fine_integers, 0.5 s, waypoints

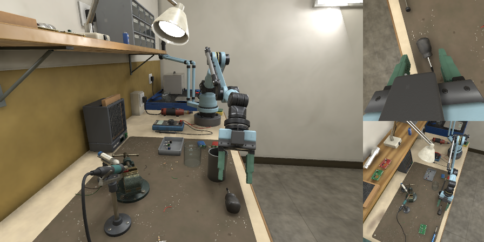R 416 496 70, 44 36 -82, 63 -77 0, 60. Camera 789 742 367, -59 -74 -32, -78 63 0
41553,49627,6995,-26568,-9476,-8359,6047

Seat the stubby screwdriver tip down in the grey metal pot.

44173,51790,2269,-26522,-9489,-8355,6134
